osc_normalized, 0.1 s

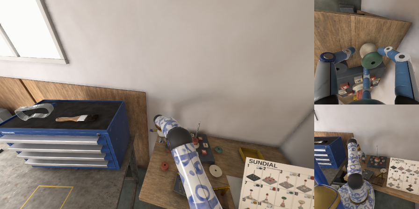R 655 248 57, 29 -16 -94, 86 -39 33, 62, tips 0 -40 146, 33 20 147, -34 19 147. Base. Camera 28 172 772, 82 19 -53, 23 -97 0

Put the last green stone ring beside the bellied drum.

[-0.007, 0.004, 0.001, 0.000, 0.000, 0.000, 0.01, 0.000, -0.037, 0.000, 0.043, 0.024, 0.006, -0.046, 0.028, 0.006, 0.000, 0.000, 0.000]
